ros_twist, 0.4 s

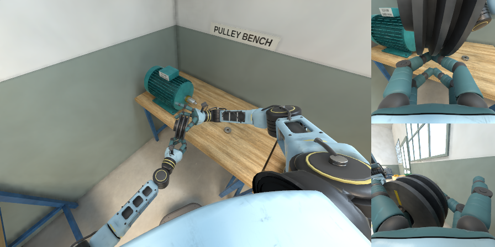R 502 -148 1139, 13 97 22, 99 -14 -1, 112, tips 19 -94 113, 19 80 125, -19 16 130, -19 -27 130. L 446 -137 1021, 73 -67 -14, -68 -73 1, 0, tips 18 2 129, 19 -7 130, -19 -5 130, -19 5 130. Base. Head -22 52. Camera 124 -31 1596, 57 -23 -79, -38 -93 0

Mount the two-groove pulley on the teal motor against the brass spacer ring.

right_twist: {linear: {x: 0.000, y: -0.001, z: -0.001}, angular: {x: 0.00, y: 0.00, z: 0.00}}
right_gripper: {position: 0.112}
right_thumb: {thumb_x: 0.000, thumb_y: 0.000, thumb_z: 0.000}
right_index: {index_x: 0.000, index_y: 0.000, index_z: 0.000}
right_middle: {middle_x: 0.000, middle_y: 0.000, middle_z: 0.000}
right_ring: {ring_x: 0.000, ring_y: 0.000, ring_z: 0.000}
left_twist: {linear: {x: 0.001, y: 0.001, z: -0.001}, angular: {x: 0.00, y: 0.00, z: 0.00}}
left_gripper: {position: 0.000}
left_thumb: {thumb_x: 0.000, thumb_y: 0.000, thumb_z: 0.000}
left_index: {index_x: 0.000, index_y: 0.000, index_z: 0.000}
left_middle: {middle_x: 0.000, middle_y: 0.000, middle_z: 0.000}
left_ring: {ring_x: 0.000, ring_y: 0.000, ring_z: 0.000}
cmd_vel: {linear: {x: 0.194, y: 0.023}, angular: {z: -0.335}}
head: {pan: 0.00, tilt: 0.00}
